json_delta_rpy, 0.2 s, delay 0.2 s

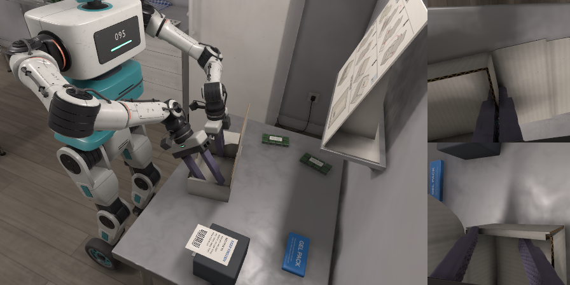R 537 -125 66, 62 -7 -78, -78 3 -62, 62. L 490 65 17, 18 4 -98, -13 99 1, 3. Base. Camera 770 -697 741, -29 71 -64, 91 42 5

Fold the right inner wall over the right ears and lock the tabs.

{"right": {"position": {"x": -1.0, "y": 5.4, "z": 0.0}, "grip": 0.47}, "left": {"rotation": {"roll": 0.2, "pitch": 0.0, "yaw": 0.1}, "grip": 0.00}}
